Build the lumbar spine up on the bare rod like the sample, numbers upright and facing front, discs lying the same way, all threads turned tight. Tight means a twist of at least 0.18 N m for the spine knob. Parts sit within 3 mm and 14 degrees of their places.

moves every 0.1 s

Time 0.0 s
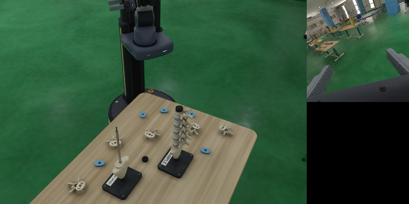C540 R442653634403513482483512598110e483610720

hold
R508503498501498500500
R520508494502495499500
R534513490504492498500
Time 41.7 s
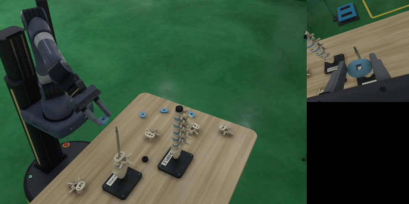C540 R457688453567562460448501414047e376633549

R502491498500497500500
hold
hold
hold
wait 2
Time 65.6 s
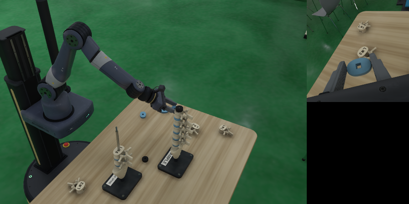C540 R525738526581558507506504400047e418646541

R466474464500508499500
R466473464499508499500
R466474465499507500500
R466474465499507499500
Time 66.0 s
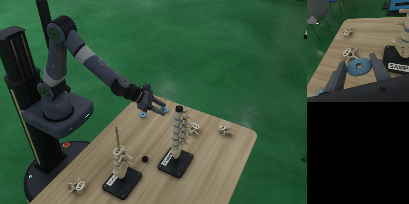C540 R511726510582557497495503400047e403639541

R466475465500508499500
R465475464500509499500
R464475464499509499500
R464476465499508499500
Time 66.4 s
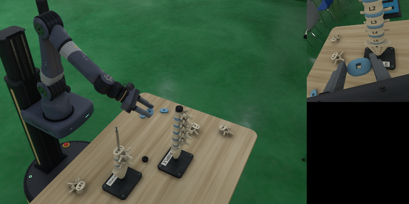C540 R496715495582555487482503402047e390635544

R465476466500508499500
R464475465500509499500
R464475465499508499500
R464475465499508500500
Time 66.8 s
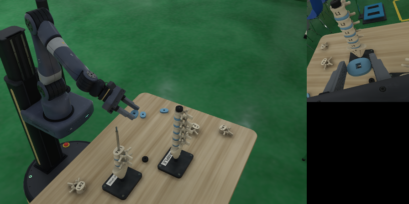C540 R480705479581554477470503404047e380633547

R464475465500509500500
R464475465500509500500
R464475465499509500500
R465476466499509501500
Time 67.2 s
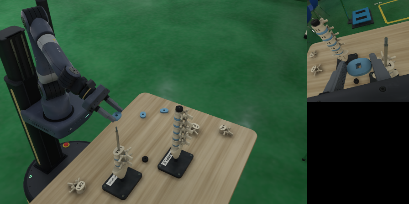C540 R465694464577554466458502409047e375633551

R470479471500508501500
R477485478500506500500
R488492488
hold
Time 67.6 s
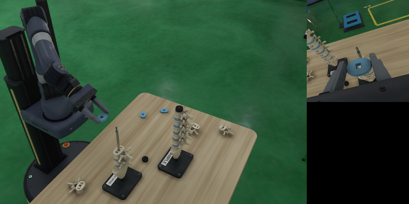C540 R455687454574554460451502413047e374633551

R500500500
hold
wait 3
R501500501
hold
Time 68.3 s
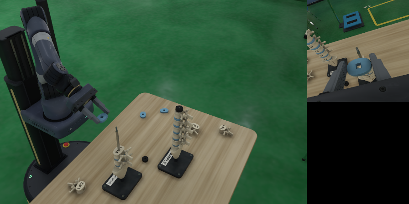C540 R455687454574554459451502413047e374633551

hold
hold
R510500494
R521501488
R528501484
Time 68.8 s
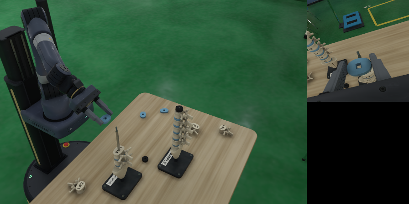C540 R460688452573554459451502413047e377633548

R528501484500501500500
R520505489
R509509495
R502511498
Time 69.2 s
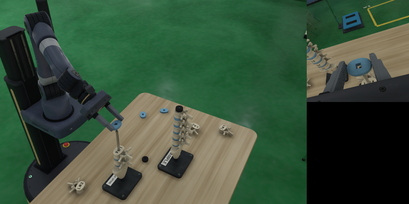C540 R468690447573555459450502414047e382634541

R499514500
R499519501
R499523500
R499532500
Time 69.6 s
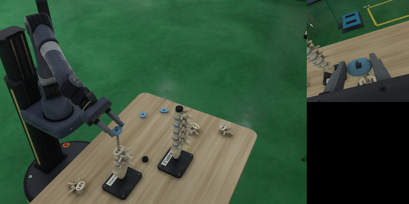C540 R468698447573554459450502414047e383635538

R499541500
R499543500
R499541500
R499531500
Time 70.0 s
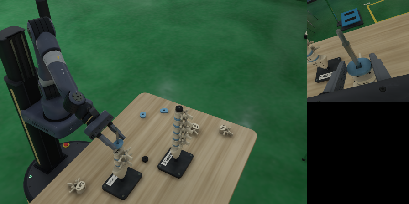C540 R468716447573554459450502413047e387637532

R499520501
R499509501
hold
hold
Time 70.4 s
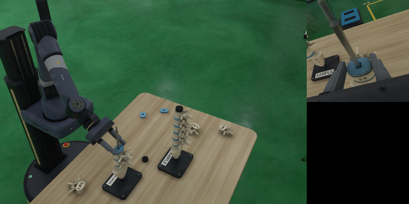C540 R468721447573554459450502413047e389638529

R499501500500500500514
hold
hold
hold
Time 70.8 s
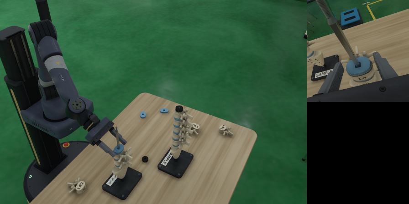C540 R468722447573554459450502413061e389638529

hold
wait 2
R491492506
R483486512
R483487518500502501500
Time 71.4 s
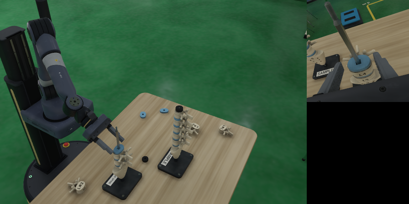C540 R465719450573554459450502414061e386637533

R490492523500503501500
R504499532500506502500
R517506539500509502540
R526511542500508502540
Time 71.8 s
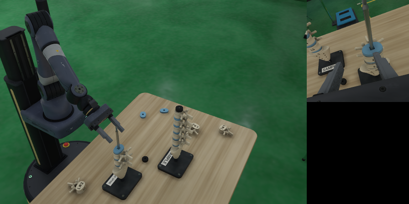C540 R466718463568556452442500418064e382634544

R530514539500506502540
R534516536501505501500
R536518533502503501500
R538518531502502501500
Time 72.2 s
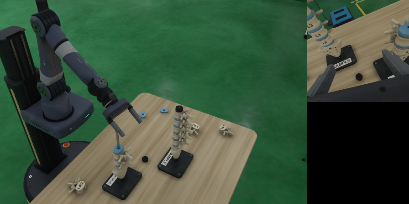C540 R480725479562558447436499423100e389635545

R539519530502501501500
R539520529502501501500
R539520528502501501500
R539520527501501500500
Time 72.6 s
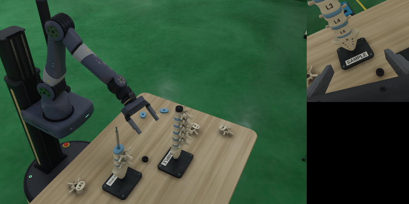C540 R497734492560560447434499425104e404639544

R538520528501502500500
R538520528500502500500
R538520528500502500500
R538520528500503499500
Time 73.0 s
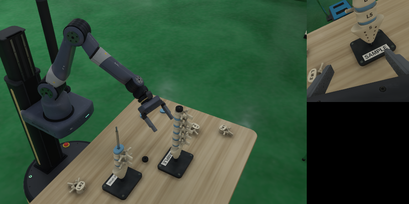C540 R514743504558561445432499427104e421647547

R538520529499503499500
R537519528499503499500
R537520528500503499500
R538521528500502499500
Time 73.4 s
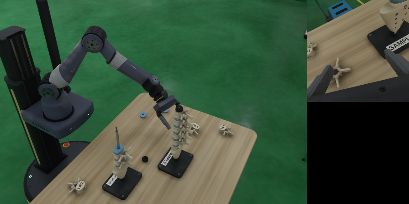C540 R531752517555559441428499431104e436659554

R537520527500502499500
R531516523
R523512517500501499500
R511506508
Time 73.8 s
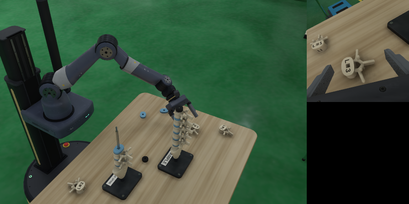C540 R545760527554559440426499433104e447671559

hold
R499498500500499499500
hold
hold
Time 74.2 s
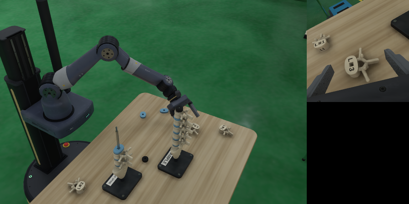C540 R546761528555558440426500432104e447672560

hold
hold
R498498499
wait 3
R501506496
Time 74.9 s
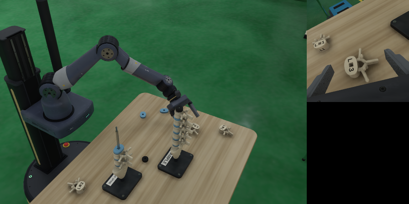C540 R546761527555558440426500432104e447672559

R504514492
R506518491
R506518492
R504516494
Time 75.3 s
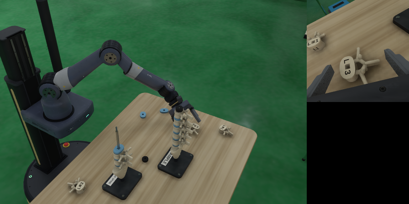C540 R548768524555558440426500432104e451678558

R503514495
R501509497
R500505498
hold
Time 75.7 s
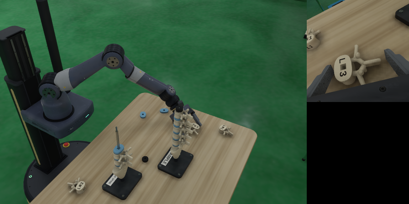C540 R549773523555558440426500432104e453682557

hold
R499499500500500500473
hold
hold
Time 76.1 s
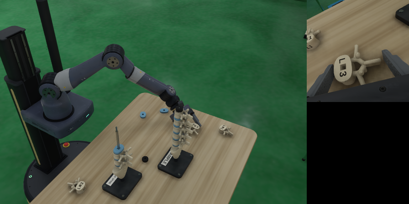C540 R549773522555558440426500432091e453682557

hold
hold
hold
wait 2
R499485500
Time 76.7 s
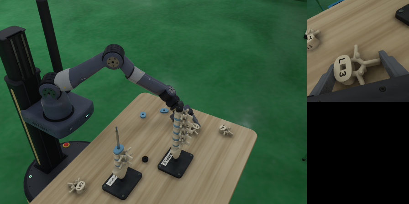C540 R549773522555558440426500432083e453682557

R498470499500499500500
R495460496499492499500
R491458492498485498500
R488460490498482498500
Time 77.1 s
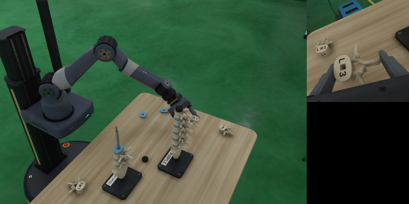C540 R547756520564556448437499422083e446670554

R487463490499481498500
R485466490500481498500
R483466491500481498500
R481465491501481499500
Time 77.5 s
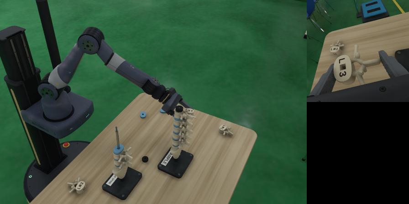C540 R541741517578555469463501407083e432656547

R480464490501481499500
R480461489501481499500
R479460488501482499500
R478458486501481500500
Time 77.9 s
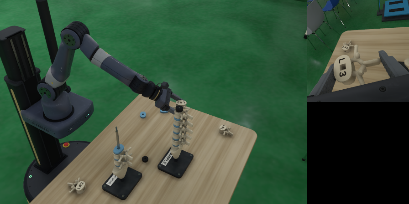C540 R532724512584554493490503401083e417646541

R477457485500481501500
R476457484500481502500
R476458483499481502500
R476459481499481502500
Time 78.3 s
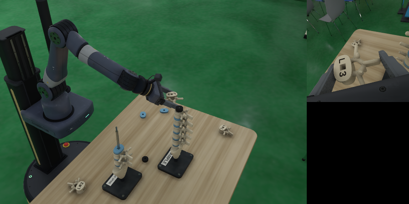C540 R522706504581556517519502402083e407642536

R476460479500481502500
R477461477500480502500
R477461474500480501500
R479463470501481500500
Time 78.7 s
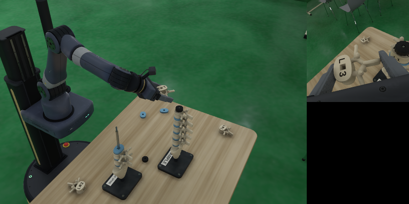C540 R512689493571558539546504411083e406644528

R480464467501482499500
R483470471500485499500
R487478479499489499500
R493488489499494499500
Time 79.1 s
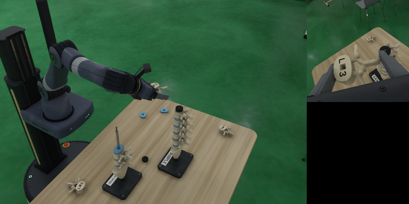C540 R506678481563558552562503422083e411653514

hold
hold
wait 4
R499499501
hold
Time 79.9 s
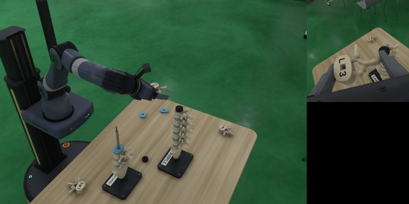C540 R506678481563558552563502422083e412654513

R499499501
R499499501
hold
B500498501
B499493503
B498485506
